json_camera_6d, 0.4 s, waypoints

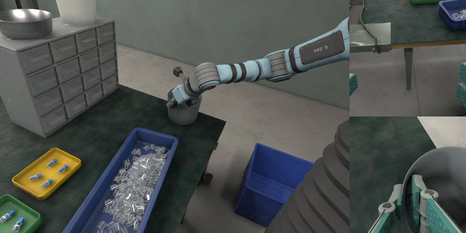R -9 -48 817, -43 28 86, 77 -38 51, 9. L 92 380 93, -74 19 64, 50 -48 72, 120. Camera 1291, 10 -79 -60
{"right": {"position": [-0.009, -0.048, 0.817], "rotation": [-0.472, -0.880, 0.053, 0.770, -0.382, 0.511], "gripper": 0.009}, "left": {"position": [0.092, 0.380, 0.093], "rotation": [-0.447, -0.855, -0.264, 0.499, -0.483, 0.719], "gripper": 0.120}}

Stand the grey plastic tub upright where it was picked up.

{"right": {"position": [-0.009, -0.047, 0.817], "rotation": [-0.471, -0.881, 0.053, 0.770, -0.381, 0.511], "gripper": 0.049}, "left": {"position": [0.092, 0.380, 0.092], "rotation": [-0.447, -0.855, -0.264, 0.499, -0.483, 0.719], "gripper": 0.120}}
